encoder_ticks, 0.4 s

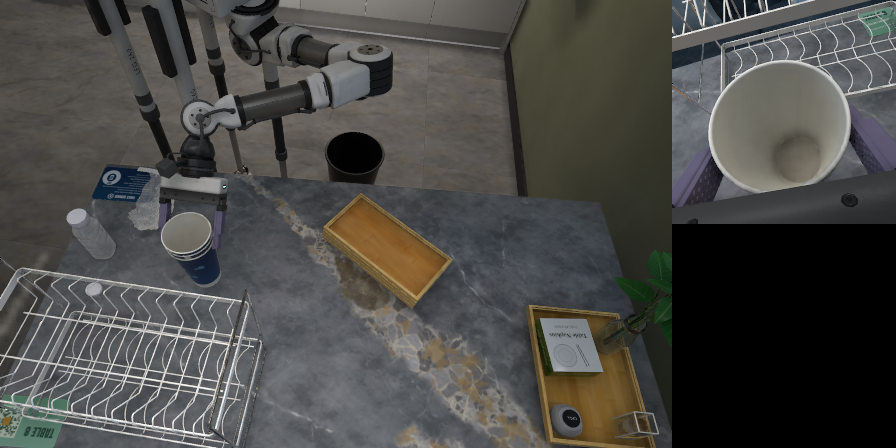R joints -3 103 81 122 120 68 -69, 520 -492 980, 38 -66 -65, -87 -49 -1, 90. Torso joints 545. Base. Camera 978 -682 1704, -30 45 -84, 80 60 4
2017,3221,2969,3441,3410,2825,1263,90,545,0,0,2048

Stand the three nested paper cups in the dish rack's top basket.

2039,3298,2854,3319,3255,2863,1374,89,545,0,0,2048
